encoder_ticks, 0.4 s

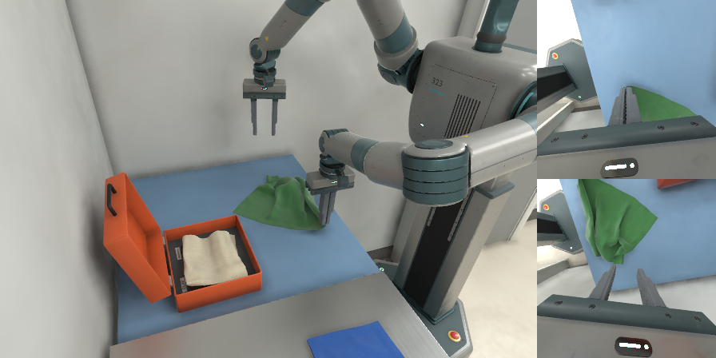R joints 138 -13 141 122 55 42 50, 482 -386 219, 0 0 -100, 86 -52 0, 48. L joints 91 2 -109 109 -95 71 5, 445 -87 49, 1 0 -100, 98 -21 0, 2. Torso joints 755. Base. Camera 1009 514 749, -43 -70 -57, -86 51 2
3613,1904,3652,3432,2668,2531,2621,48,3089,2076,803,3284,962,2860,2102,2,755,0,0,2048

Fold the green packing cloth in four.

3613,1904,3652,3432,2668,2531,2622,48,3089,2073,804,3274,965,2859,2093,0,755,-3,1,2048
